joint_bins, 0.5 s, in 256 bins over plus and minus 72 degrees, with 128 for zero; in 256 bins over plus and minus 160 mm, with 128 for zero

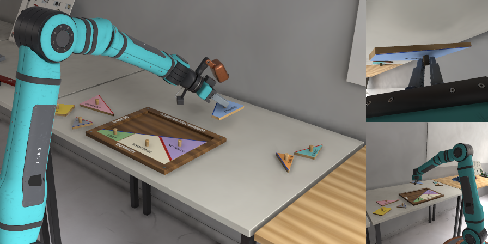R joints -21 12 107 -67 33 88, 862 185 89, 76 -25 -60, 31 95 0, 12. Base. Camera -124 -1105 776, 48 76 -43, 85 -53 1

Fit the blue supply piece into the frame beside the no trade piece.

135 120 134 177 106 59 0 128 128 128
